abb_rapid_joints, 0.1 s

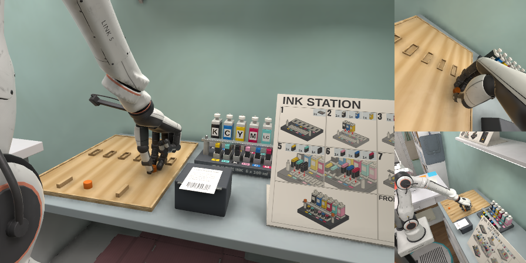R joints -7 8 128 -52 16 57, 593 43 30, -1 -1 -100, 98 -17 -1, 14, tips 21 46 177, 34 83 179, 9 80 179, -14 57 94, -30 55 85. Torso joints 472. Base. Camera -72 -251 347, 93 23 -28, 24 -97 2
MoveAbsJ [-6.6,7.7,127.8,-52.1,15.7,56.6], vmax, fine, tool0;
g_MoveTo 13.9;
Set_thumb [21.1,46.0,177.0];
Set_index [34.1,82.6,179.1];
Set_middle [8.8,79.8,178.6];
Set_ring [-13.9,57.2,93.6];
Set_little [-30.5,55.4,84.8];
Set_torso [471.8];
Set_base [0.0,0.0,0.0];

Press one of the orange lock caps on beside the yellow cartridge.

MoveAbsJ [-6.4,7.3,127.4,-49.6,16.3,53.6], vmax, fine, tool0;
g_MoveTo 0.0;
Set_thumb [21.7,47.7,176.3];
Set_index [33.5,80.7,177.8];
Set_middle [8.8,75.5,177.4];
Set_ring [-13.9,57.2,94.1];
Set_little [-30.2,55.8,84.7];
Set_base [-0.1,0.0,0.0];
